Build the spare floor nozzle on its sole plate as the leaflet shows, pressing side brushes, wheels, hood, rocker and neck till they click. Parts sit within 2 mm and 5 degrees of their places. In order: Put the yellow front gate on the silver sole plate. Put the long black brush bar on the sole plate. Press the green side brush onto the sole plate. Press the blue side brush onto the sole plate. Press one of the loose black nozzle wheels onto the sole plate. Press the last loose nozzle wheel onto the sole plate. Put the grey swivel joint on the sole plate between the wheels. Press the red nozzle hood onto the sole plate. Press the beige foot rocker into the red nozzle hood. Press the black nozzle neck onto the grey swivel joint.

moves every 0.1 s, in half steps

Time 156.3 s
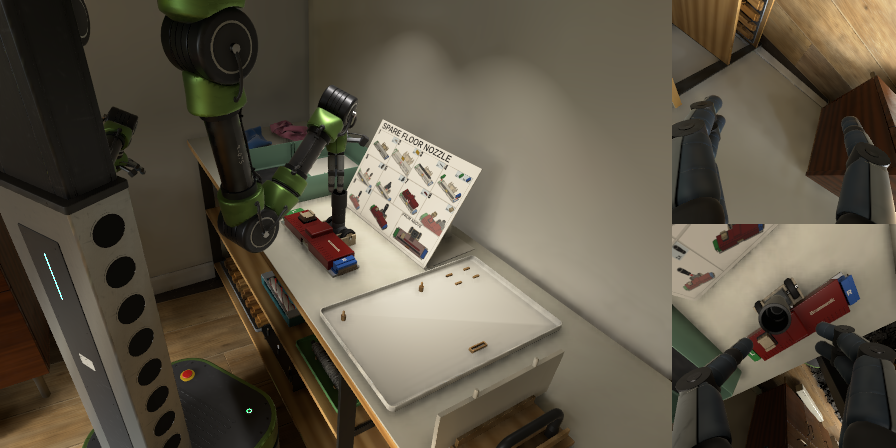C532 R497635527500600499504499400069t500456645i512543647m488543647e450629457 L329668575487588546447533422126t500575645i512426647m488426647e350626478

R451474432
R448488428
R451498434
R459500445
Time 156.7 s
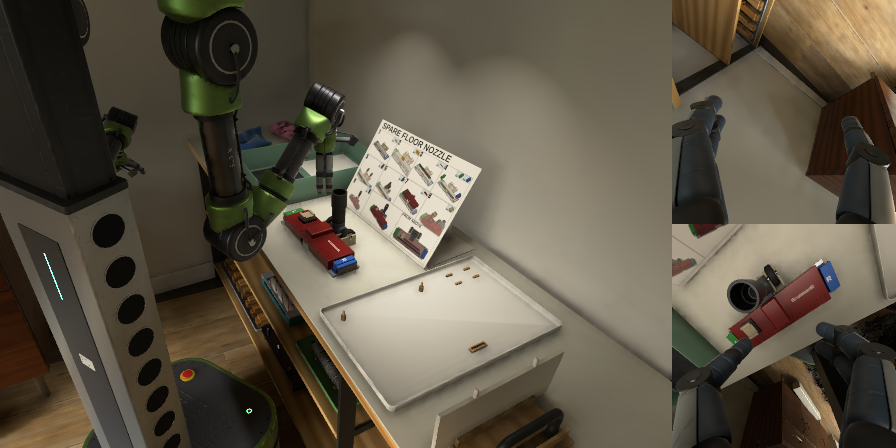C532 R490632516500600499504499400069t500456645i512543647m488543647e444630450 L329668575487588546447533422126t500575645i512426647m488426647e350626478

R466502458
R476502471
R486504484
hold
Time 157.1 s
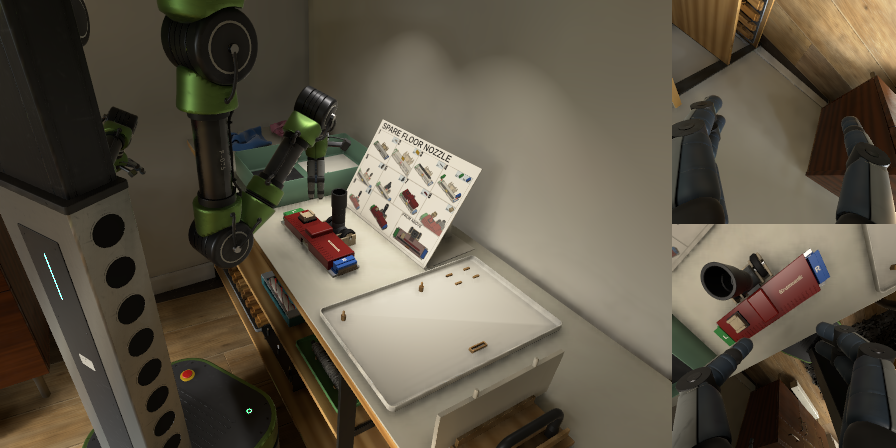C532 R486633510500600499504499400069t500456645i512543647m488543647e438630444 L329668575487588546447533422126t500575645i512426647m488426647e350626478

R496502497
hold
hold
hold
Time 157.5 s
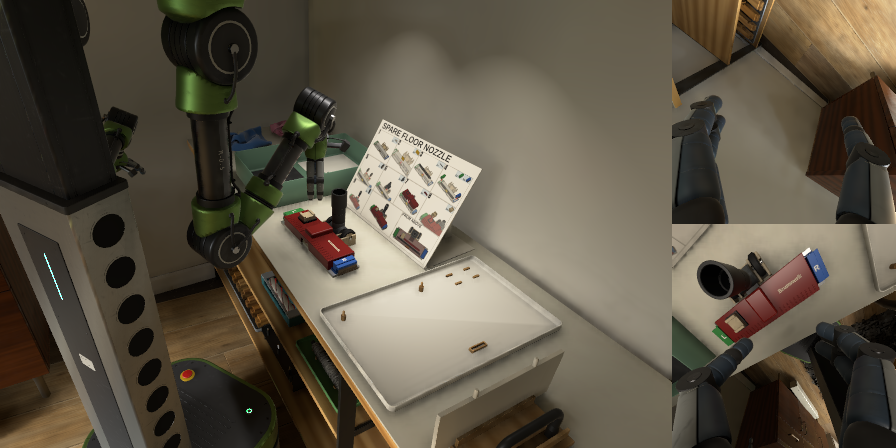C532 R485633510500600498504498400069t500456645i512543647m488543647e438630444 L329668575487588546447533422126t500575645i512426647m488426647e350626478

hold
hold
hold
hold
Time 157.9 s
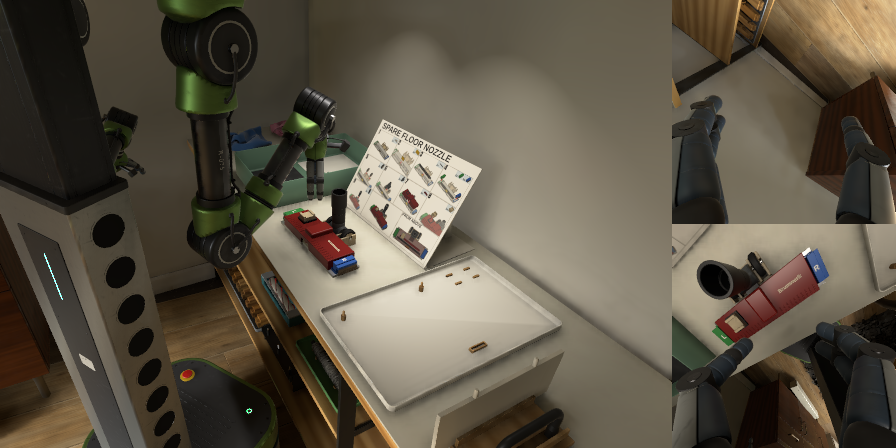C532 R485633510500600498504498400069t500456645i512543647m488543647e438630444 L329668575487588546447533422126t500575645i512426647m488426647e350626478

done
